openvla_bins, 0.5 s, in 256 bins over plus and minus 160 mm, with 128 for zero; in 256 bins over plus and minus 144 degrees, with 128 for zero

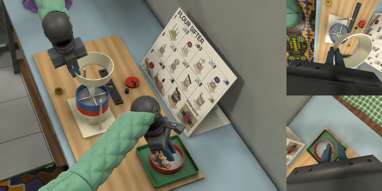R 89 186 1489, 40 69 61, -19 71 -68, 20. L -223 -76 1538, 14 60 78, 90 -40 15, 6. Base. Camera 1369, 7 -68 -73

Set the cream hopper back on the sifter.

128 129 128 128 128 128 47 118 166 190 128 128 128 0 128 128 128
